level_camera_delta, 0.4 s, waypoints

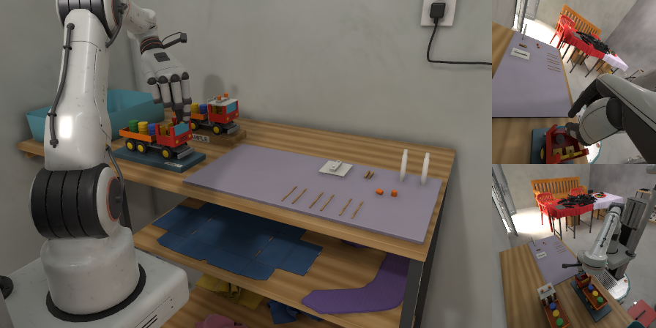R -190 315 1072, 12 99 -7, 48 -11 -87, 2, tips 20 49 176, 25 82 178, 9 63 96, -14 59 84, -31 57 77. Base. Camera 465, -1 40 92, 100 3 0

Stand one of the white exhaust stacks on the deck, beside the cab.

R652488454499486502505t501497500i497505500m500499509r500498509l500498508 B500500500
